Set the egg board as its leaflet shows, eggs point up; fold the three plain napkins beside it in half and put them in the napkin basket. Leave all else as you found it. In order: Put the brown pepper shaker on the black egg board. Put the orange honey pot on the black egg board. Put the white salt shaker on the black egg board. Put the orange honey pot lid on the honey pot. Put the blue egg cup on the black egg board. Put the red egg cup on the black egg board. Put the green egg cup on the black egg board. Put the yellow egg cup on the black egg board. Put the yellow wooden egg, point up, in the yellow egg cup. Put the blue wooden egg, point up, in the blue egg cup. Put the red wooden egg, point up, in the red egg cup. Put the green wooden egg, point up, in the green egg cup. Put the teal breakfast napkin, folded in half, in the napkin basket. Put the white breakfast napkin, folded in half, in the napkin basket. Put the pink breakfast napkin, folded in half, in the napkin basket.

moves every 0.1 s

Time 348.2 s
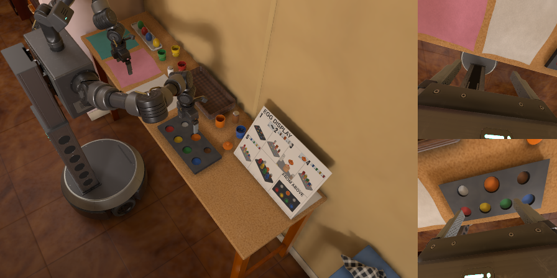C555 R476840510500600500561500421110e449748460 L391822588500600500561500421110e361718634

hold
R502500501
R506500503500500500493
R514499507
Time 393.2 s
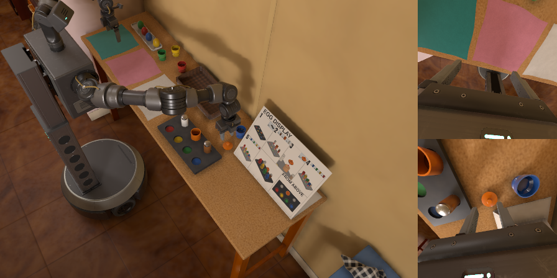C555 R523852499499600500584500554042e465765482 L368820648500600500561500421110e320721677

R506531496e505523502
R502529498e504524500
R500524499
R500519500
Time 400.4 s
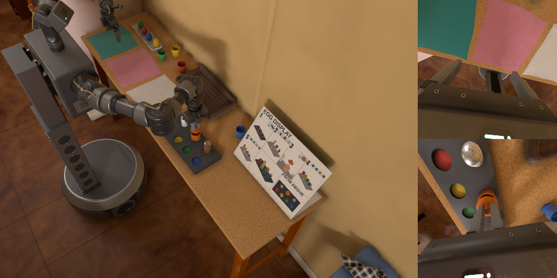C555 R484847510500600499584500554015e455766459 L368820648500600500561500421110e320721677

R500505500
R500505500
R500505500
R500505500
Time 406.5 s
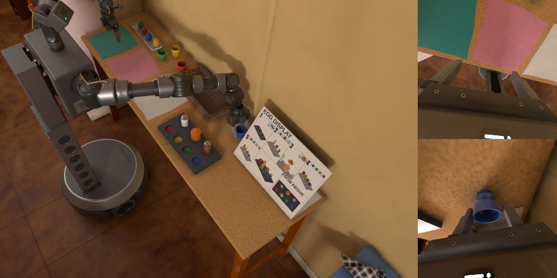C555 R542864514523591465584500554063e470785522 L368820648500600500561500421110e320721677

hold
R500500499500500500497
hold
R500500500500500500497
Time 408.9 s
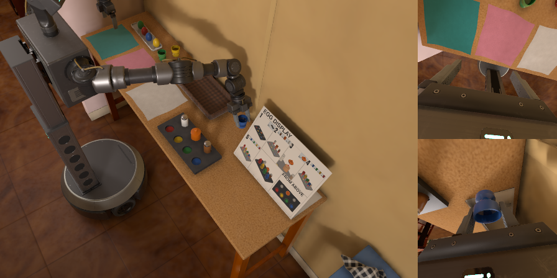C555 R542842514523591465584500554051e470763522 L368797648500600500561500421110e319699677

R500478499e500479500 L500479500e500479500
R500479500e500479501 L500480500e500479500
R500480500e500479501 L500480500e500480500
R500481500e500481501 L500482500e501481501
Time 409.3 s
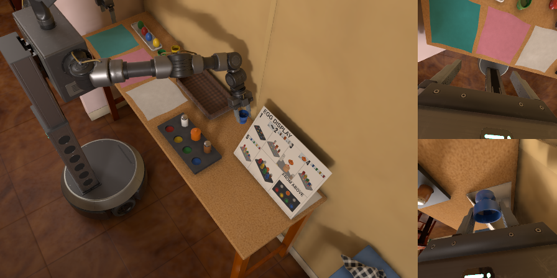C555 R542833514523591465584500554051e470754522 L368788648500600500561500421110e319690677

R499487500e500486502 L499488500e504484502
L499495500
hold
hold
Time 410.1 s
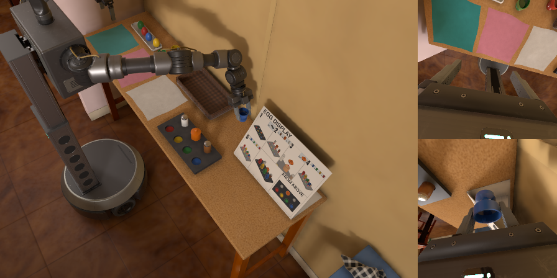C555 R541830514523591465584500554051e470750520 L368785648500600500561500421110e320686677

R483502486
R475503481 L500499499
R468505476
R464506473
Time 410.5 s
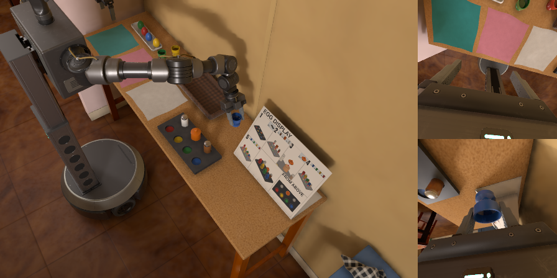C555 R532831506523591465584499554051e470744500 L368785648500600500561500421110e320686677

R462506472
R462506473500500501500
R462506473e487497457
R462506473e486499460
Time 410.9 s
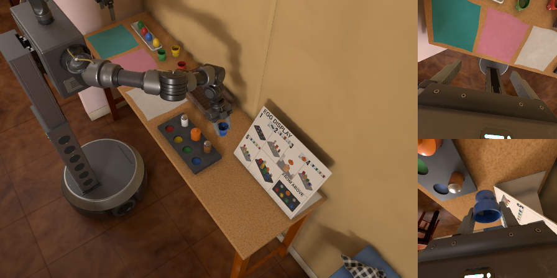C555 R518834495523591465584500554051e466742479 L368785648500600500561500421110e320686677

R461507471e484502460
R462507471
R463509472
R464512473
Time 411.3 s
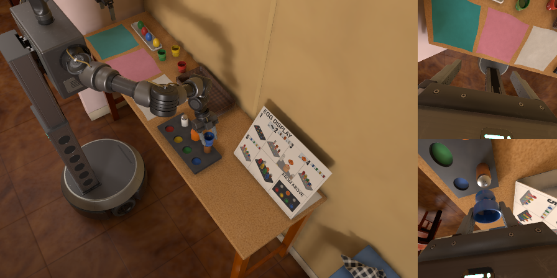C555 R500838482523591465584500554051e458744462 L368785648500600500561500421110e320686677

R468516475
R473519479
R482522486
R490523493
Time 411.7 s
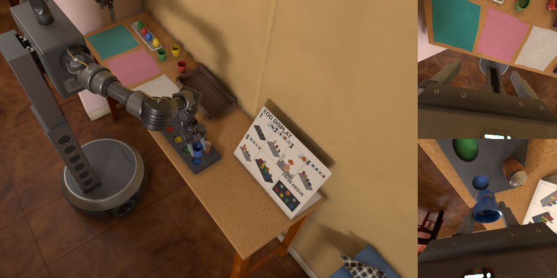C555 R489844473523591465584500554051e452749452 L368785648500600500561500421110e320686677

R496521497e500510500
R498518499e501510502
R499513500e501508501
R500507501e501505502
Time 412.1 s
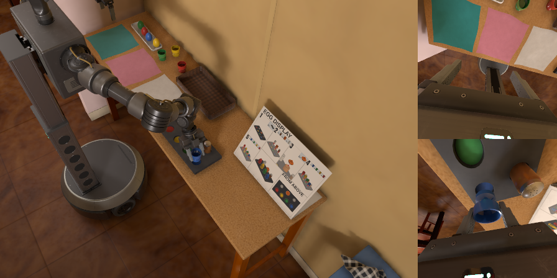C555 R487854472522591465584500554051e453753453 L368785648500600500561500421110e320686677

R500503500e501501502
R500500500
hold
hold
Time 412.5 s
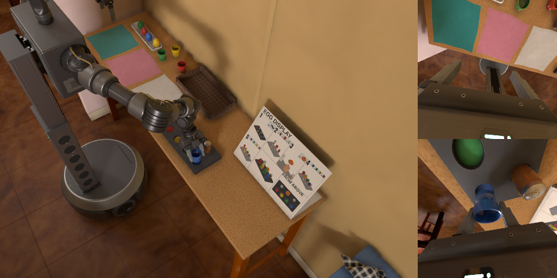C555 R487855472522591465584500554051e453753453 L368785648500600500561500421110e320686677

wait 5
R500500500
R500502500
R499503500
R499504500
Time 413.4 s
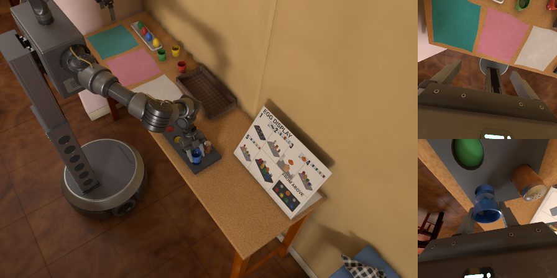C555 R487855472522591465584500554051e453754454 L368785648500600500561500421110e320686677

R500505500
R500505499
R500505500
R499505500e499505499
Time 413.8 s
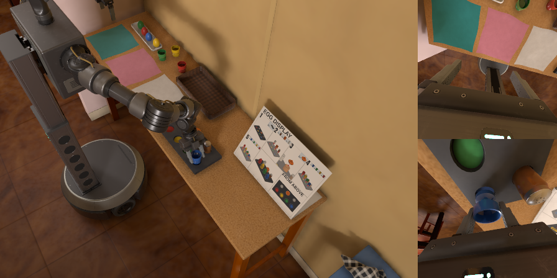C555 R487858472522591465584500554051e454754454 L368785648500600500561500421110e320686677

R499505500e499505498
R499505499
R501505501
R500505500
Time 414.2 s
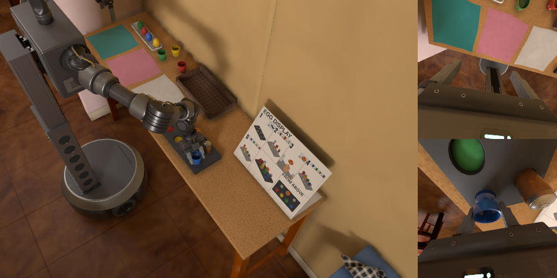C555 R487860472522591465584500554051e454756455 L368785648500600500561500421110e320686677

R499505500
R499505500
R500504500
R500499500
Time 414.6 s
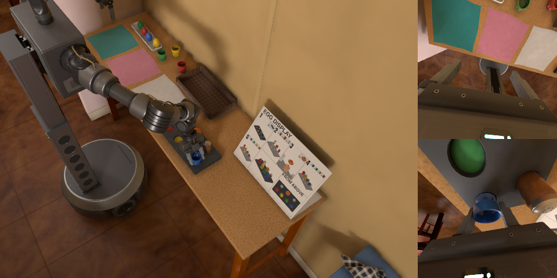C555 R487861472522591464584500554051e454757455 L368785648500600500561500421110e320686677

hold
hold
hold
hold
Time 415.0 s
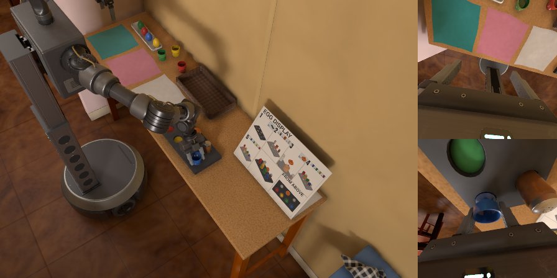C555 R487861472522591465584500554051e454757455 L368785648500600500561500421110e320686677

hold
R500500501500500500514
hold
hold
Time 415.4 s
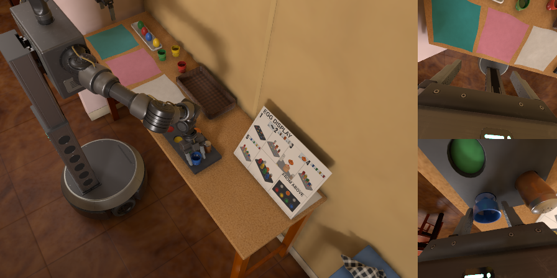C555 R487861472522591465584500554061e454757455 L368785648500600500561500421110e320686677

hold
hold
hold
R500495500
R499488500
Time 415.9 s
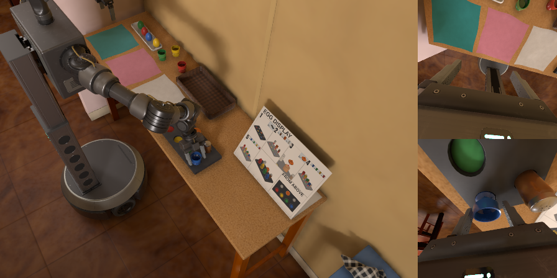C555 R487860472522591465584500554065e454756455 L368785648500600500561500421110e320686677

R499476501
R498467502
R497464508
R496466515501500501500
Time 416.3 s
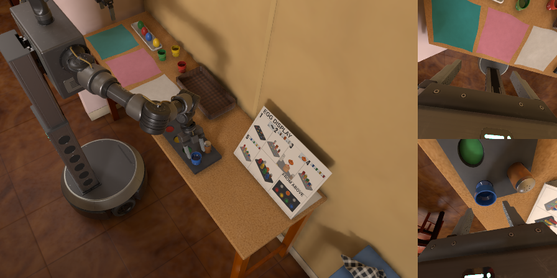C555 R486848473522591465584500554065e451753451 L368785648500600500561500421110e320686677

R495478529502501501500
R492491541503503502500e520492528
R491498549503503502500e525488538 Le500499501
R492500551504503502503e524487542
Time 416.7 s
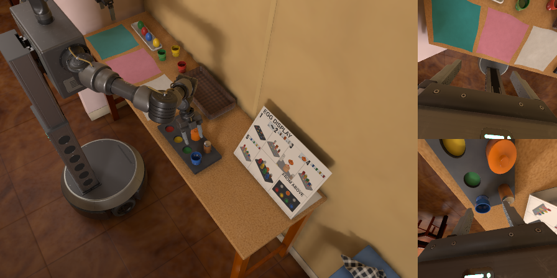C555 R483842492519593469586499551065e458749461 L368785648500600500561500421110e321685677

R491501551504503502500e521491541
R490500550504503502500e519489544
R490501550505503503500e516489544
R491500551505503503500e513491542
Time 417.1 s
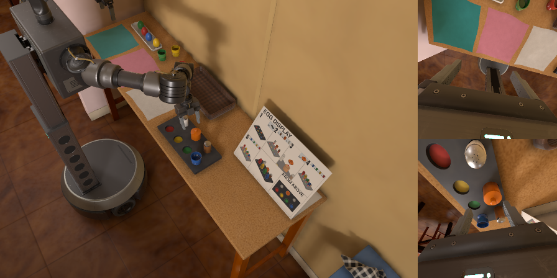C555 R479843513515595474588499547068e466744480 L368785648500600500561500421110e321685677

R491501551504503502500
R490501551504503502500
R490501550504503502500
R491500551505503502500
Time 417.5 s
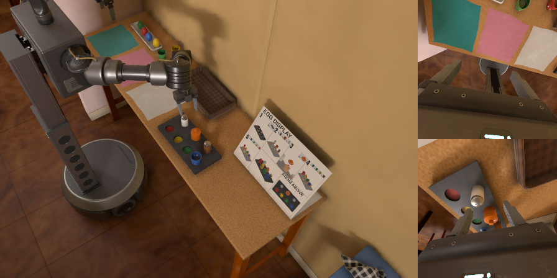C555 R474843535511597479590499543068e470744497 L368785648500600500561500421110e320686677

R491501550505503502500
R490501551505503502503
R491501551504503502500e500500539
R491500552504503502500
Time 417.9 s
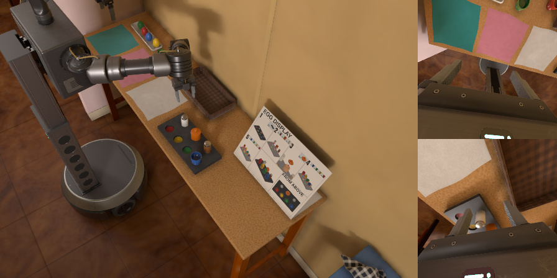C555 R470844557507599484592499538071e471745514 L368785648500600500561500421110e320686677

R491500551504503502500
R490500550505503502500e495499536
R491501550505503502500e493499537
R492500547504503501500e492501535
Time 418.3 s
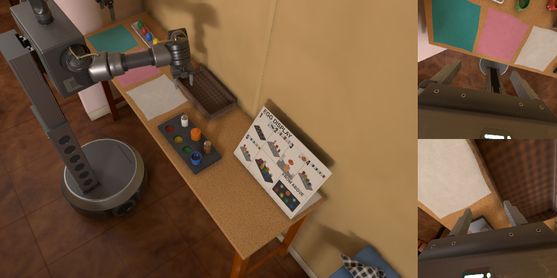C555 R466844579504599490594500534071e468745531 L368785648500600500561500421110e321685677

R494501529502502501500
hold
hold
hold
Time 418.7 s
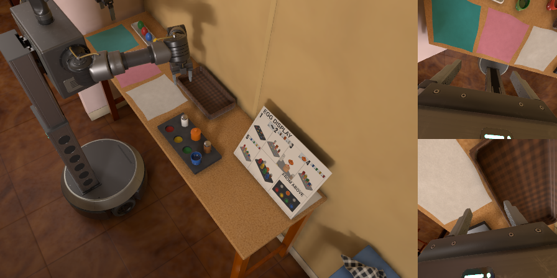C555 R465844584503600491595500533071e466746537 L368785648500600500561500421110e320686677

hold
hold
R496500522502501501500
R493501543504503501500
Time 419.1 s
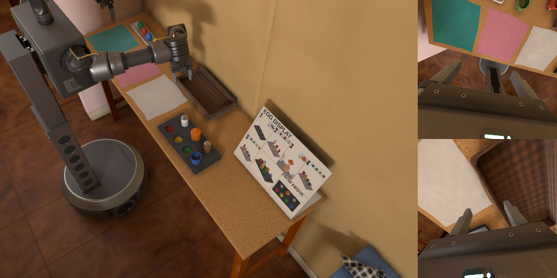C555 R464844590502600494595500532071e466747539 L368785648500600500561500421110e320686677

R493503551503504501500
R494505551502506500500
R494506551502507500500
R495506551502506500500
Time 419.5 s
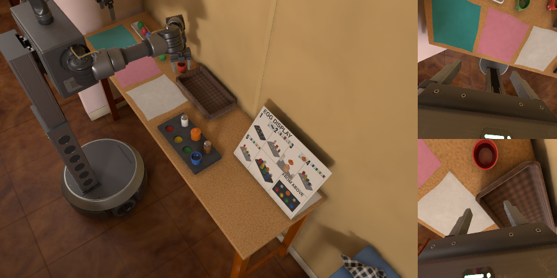C555 R462846609501600496597500524071e458751556 L368785648500600500561500421110e320686677

R495506550503506500500
R495507548503506500500
R496513539502505500500
R498519529501504500500
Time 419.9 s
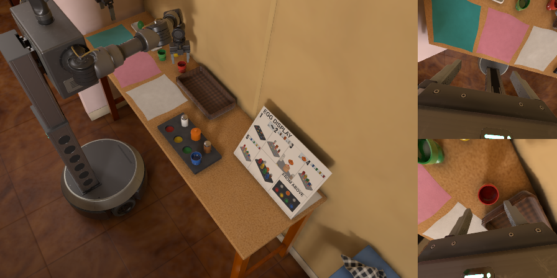C555 R460850629500600499599501516071e444757575 L368785648500600500561500421110e320686677

R499525517
R500527507501501499500
R501525501
R502520500e490514505
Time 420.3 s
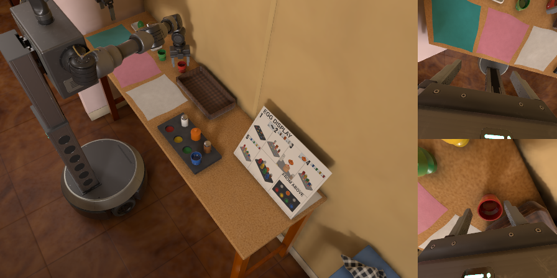C555 R459861633500600500599500514071e434767582 L368785648500600500561500421110e320686677

R501514500
R500508500
hold
hold
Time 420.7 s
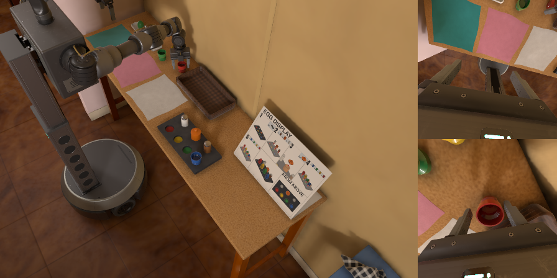C555 R459864633500600500599500514071e431770583 L368785648500600500561500421110e320686677

hold
R500500500
hold
hold
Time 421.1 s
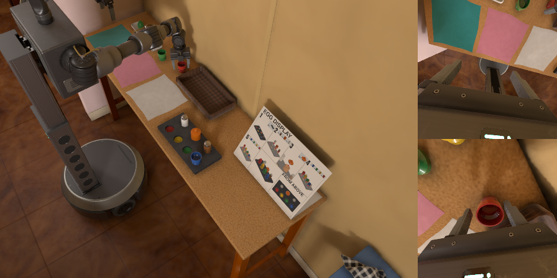C555 R459864633500600500599500514071e431770583 L368785648500600500561500421110e320686677

hold
hold
hold
R502500500500500500497
R503500500
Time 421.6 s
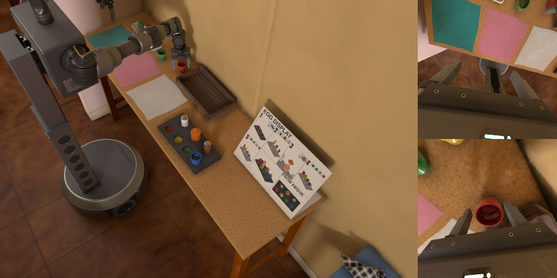C555 R460864633500600500599500514071e431771583 L368785648500600500561500421110e320686677

hold
R500500500500500500497
hold
R500500500500500500497
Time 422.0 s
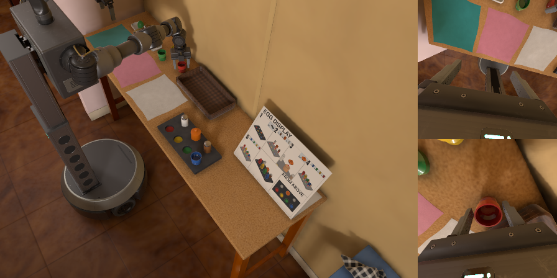C555 R460864634500600500599500514062e430771584 L368785648500600500561500421110e320686677

hold
R500500500500500500497
hold
R499500500500500500497
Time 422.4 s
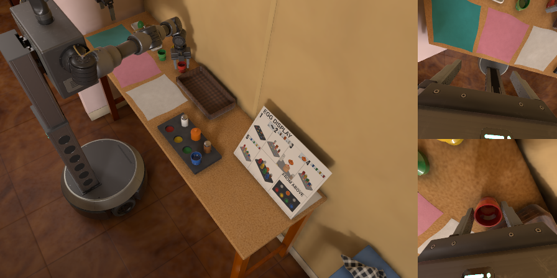C555 R460865634500600500599500514056e430771584 L368785648500600500561500421110e320686677

hold
R500499499500500500497
hold
R500500500500500500497
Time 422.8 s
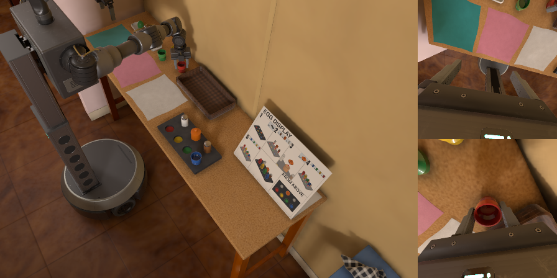C555 R460864633500600500599500514053e431771583 L368785648500600500561500421110e320686677

R500500500
R500500500500500500497
hold
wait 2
R500495500
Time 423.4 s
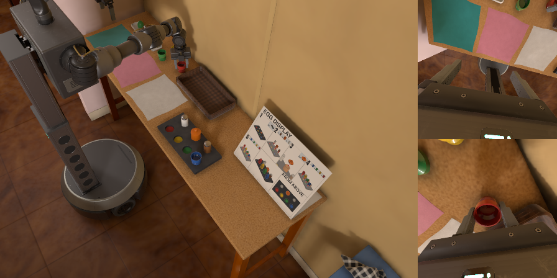C555 R460864633500600500599500514051e430771584 L368785648500600500561500421110e320686677

R500489500
R500477500
R500468498
R500465493
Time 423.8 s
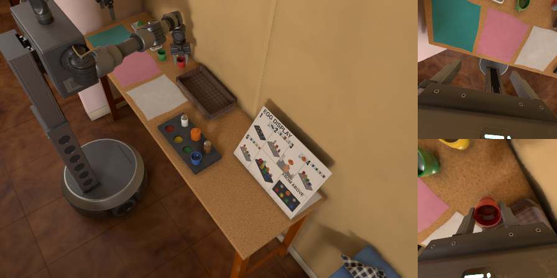C555 R460856633500600500599500514051e436763581 L368785648500600500561500421110e320686677

R500468484500499500500
R501479471500497501500
R502490460500497501500
R502497453500497501500e536490453
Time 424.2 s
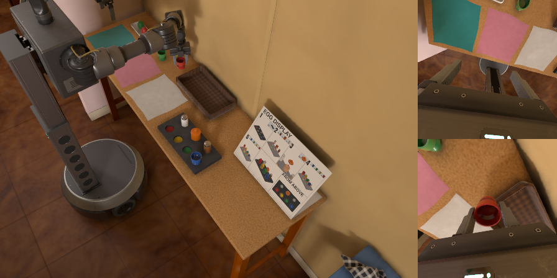C555 R461846620500600500599500517051e451754566 L368785648500600500561500421110e320686677

R502498451500496500500
R501499450499496500500
R500499451499496501500
R501499452500496501500
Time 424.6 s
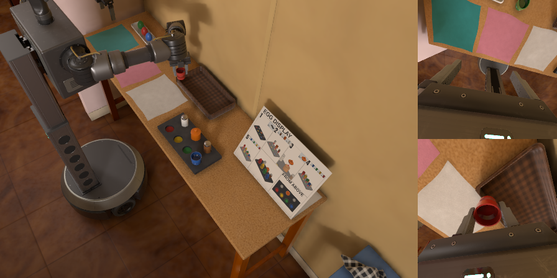C555 R461846599500600500597500523051e463752546 L368785648500600500561500421110e320686677

R502499452500496501500
R502499450499496500500e513494456
R501499451499496500500e511494457
R498499452500496501500e509496455
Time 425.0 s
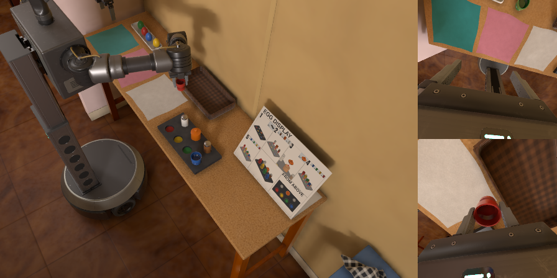C555 R462845578500600500596500529051e469750526 L368785648500600500561500421110e320686677

R496499453500496500500
R492501453500495500500
R489502452499495501500
R487501453499495501500
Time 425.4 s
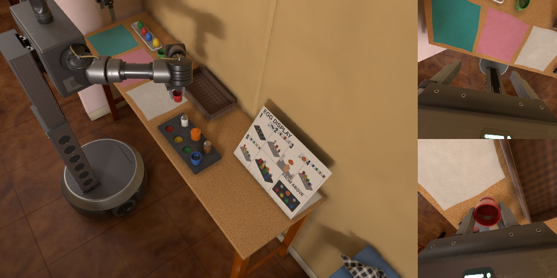C555 R459846557500600500594500535051e471749507 L368785648500600500561500421110e321685678

R487500453500495500500
R487501453500495500500
R487501453500495500500e492500456
R488501456499495500500e491500458
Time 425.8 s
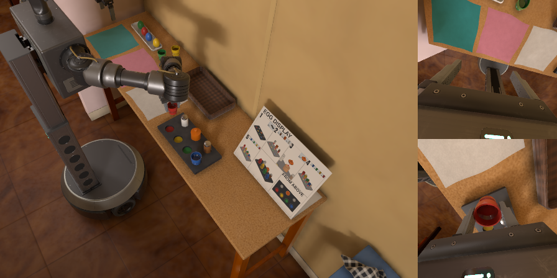C555 R453846537500600500591500542051e468750487 L368785648500600500561500421110e321685678

R489501459499496500500e489502460
R491505467500497500500e489503466
R494510476500498500500
R497514486
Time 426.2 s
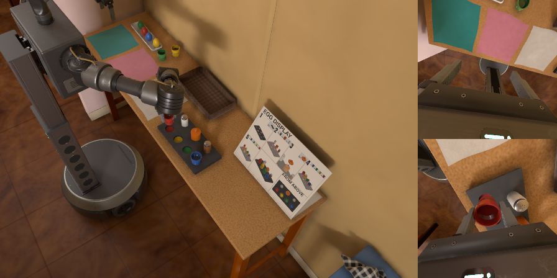C555 R450849524500600500589500546051e464752473 L368785648500600500561500421110e320686677

R499515492
R500512496
R500507499
R499503499
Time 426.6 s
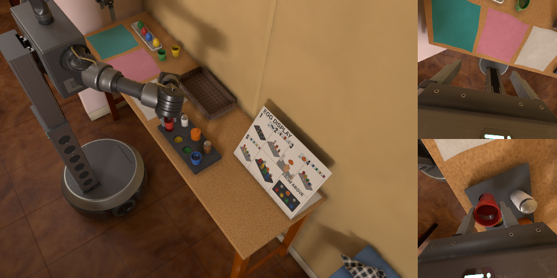C555 R450854523500600500589500546051e463755471 L368785648500600500561500421110e320686677

hold
hold
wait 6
R500501500
R500502501
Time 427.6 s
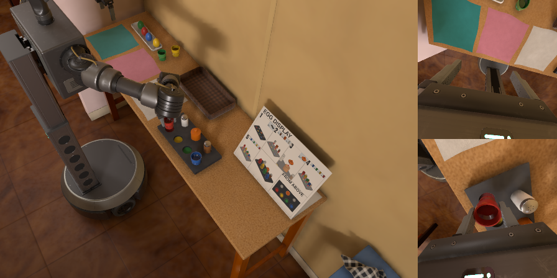C555 R450854523500600500589500546051e463755471 L368785648500600500561500421110e320686677

R500503500
R500504500
R500505500
R500505500
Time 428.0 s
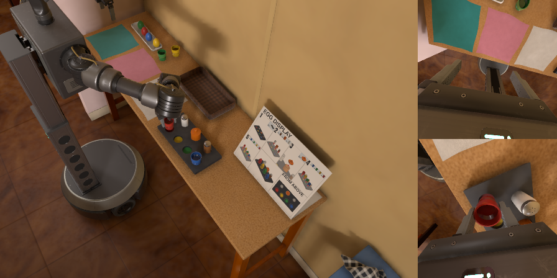C555 R450855523500600500589500546051e463756472 L368785648500600500561500421110e320686677

R500505500
R500505500
R499505500
R499505500
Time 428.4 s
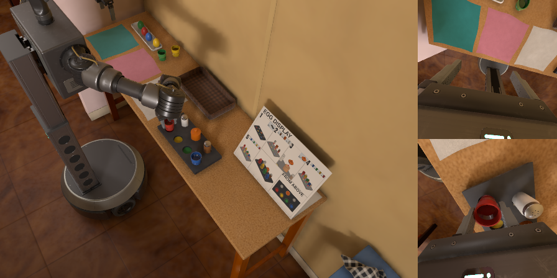C555 R450858523500600500589500546051e463757472 L368785648500600500561500421110e320686677

R500505499
R500505499
R500505500
R500505501
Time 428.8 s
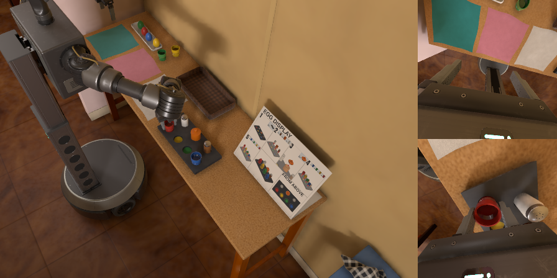C555 R450860523500600500589500546051e463758473 L368785648500600500561500421110e320686677

R500505500
R499505500
R500500500
hold
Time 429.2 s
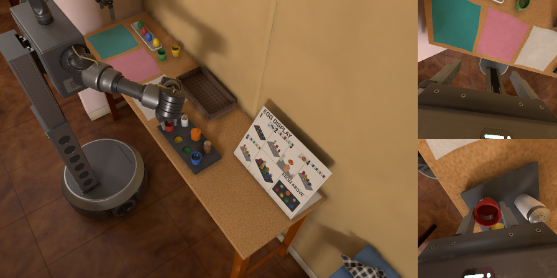C555 R450861523500600500589500546051e463759473 L368785648500600500561500421110e320686677

R500500500
hold
hold
hold
R500500500500500500515
